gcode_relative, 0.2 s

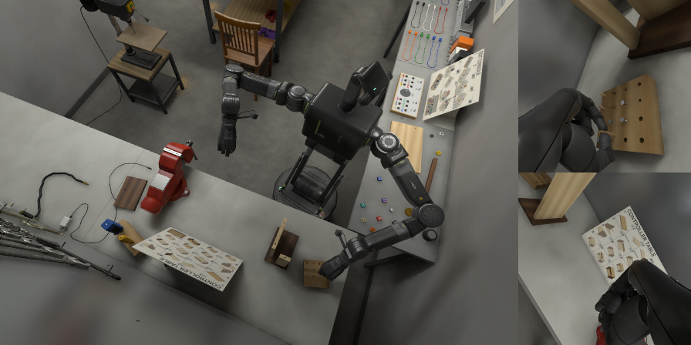R 399 -331 331, 10 -14 -98, 82 58 0, 0, tips 21 44 80, 18 47 124, 6 44 74, -10 40 66, -23 39 60. L 549 320 65, 21 18 -96, -86 51 -9, 0, tips 17 -37 106, 19 -54 108, 6 -44 67, -10 -41 60, -21 -40 54. Base. Camera 785 110 1380, -33 -24 -91, -57 82 -1

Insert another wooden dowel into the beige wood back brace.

T2 G91 G1 X8.8 Y-13.4 Z36.5 A0.4 B-0.3 C-0.2 S0.0
T2 M100 (thumb) 0.9 -1.0 0.0
T2 M100 (ring) -0.9 -0.7 -0.6
